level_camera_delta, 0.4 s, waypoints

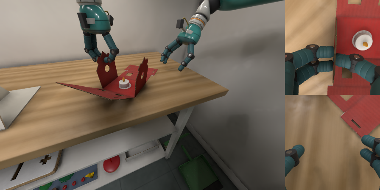R 128 150 406, -48 83 -27, -47 1 88, 88, tips 0 -53 146, 12 52 147, -12 52 147. L -132 121 333, 1 100 0, 92 -1 -39, 0, tips 0 10 129, 12 -4 130, -12 -4 130. Base. Head -32 39. Camera 202, 0 63 78, 100 0 0

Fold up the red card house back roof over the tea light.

R498506505502497500499i500500500m500500501 L513501521501538499500t500486490i500512492m500512492 B500500500
